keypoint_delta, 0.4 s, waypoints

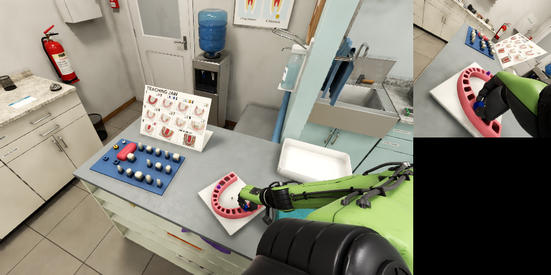R 161 720 383, 2 100 5, -70 -2 71, 11, tips 15 33 125, 24 59 126, 6 59 126, -10 40 66. Base. Head -42 42. Camera 782, 0 67 74, 100 0 0

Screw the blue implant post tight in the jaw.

R504500504471500494516501489t502513495i498492497m500491497r500501495 B500500500
